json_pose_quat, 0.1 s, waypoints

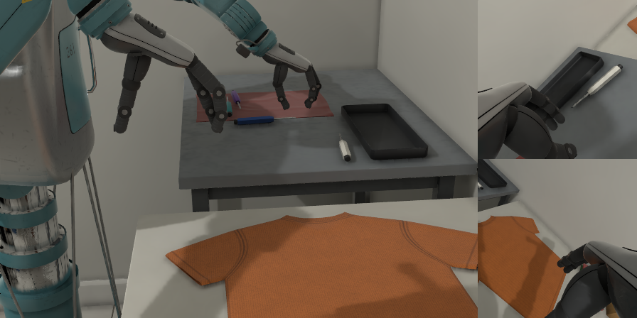R 332 -460 1073, 0 0 -100, 100 0 0, 96, tips 15 -12 123, 21 106 124, 4 106 125. L 586 134 900, 9 -1 -100, -99 7 -9, 33, tips 15 -23 124, 21 -71 126, 4 -71 126. Base. Camera 372 -1208 1330, 6 92 -38, 100 -7 -3
{"right": {"position": [0.332, -0.460, 1.073], "rotation": [0.000, 0.707, 0.707, -0.001], "gripper": 0.096, "thumb": [0.015, -0.012, 0.123], "index": [0.021, 0.106, 0.124], "middle": [0.004, 0.106, 0.125]}, "left": {"position": [0.586, 0.134, 0.900], "rotation": [0.029, -0.681, 0.731, -0.033], "gripper": 0.033, "thumb": [0.015, -0.023, 0.124], "index": [0.021, -0.071, 0.126], "middle": [0.004, -0.071, 0.126]}, "base": [0.000, 0.000, 0.000]}

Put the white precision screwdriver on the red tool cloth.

{"right": {"rotation": [0.000, 0.707, 0.707, 0.000]}, "left": {"position": [0.621, 0.086, 0.898], "rotation": [0.039, -0.676, 0.735, -0.045], "thumb": [0.015, -0.022, 0.124], "middle": [0.004, -0.071, 0.125]}, "base": [0.000, 0.001, 0.001]}
